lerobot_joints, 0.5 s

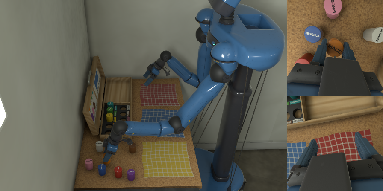R joints 9 -10 143 5 -99 -7, 436 -251 959, 57 0 -82, 0 -100 0, 94. L joints 17 32 78 7 -89 -16, 673 373 890, 38 0 -93, 0 -100 0, 39. Torso joints 650. Base. Camera 513 1513 2154, -3 -80 -60, -100 3 1
{"right_j1.pos": 8.9, "right_j2.pos": -9.7, "right_j3.pos": 143.2, "right_j4.pos": 5.2, "right_j5.pos": -99.1, "right_j6.pos": -6.5, "right_grip.pos": 100, "left_j1.pos": 17.3, "left_j2.pos": 31.5, "left_j3.pos": 78.2, "left_j4.pos": 6.6, "left_j5.pos": -88.6, "left_j6.pos": -16.3, "left_grip.pos": 42, "t1.pos": 650.5, "forward.pos": 0.0, "left.pos": 0.0, "turn_left.pos": 0.0}

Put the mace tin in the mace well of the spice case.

{"right_j1.pos": 9.0, "right_j2.pos": -9.7, "right_j3.pos": 143.2, "right_j4.pos": 5.3, "right_j5.pos": -99.0, "right_j6.pos": -6.6, "right_grip.pos": 100, "left_j1.pos": 12.5, "left_j2.pos": 32.4, "left_j3.pos": 86.2, "left_j4.pos": 4.9, "left_j5.pos": -97.0, "left_j6.pos": -11.2, "left_grip.pos": 37, "t1.pos": 650.5, "forward.pos": 0.0, "left.pos": 0.0, "turn_left.pos": 0.0}
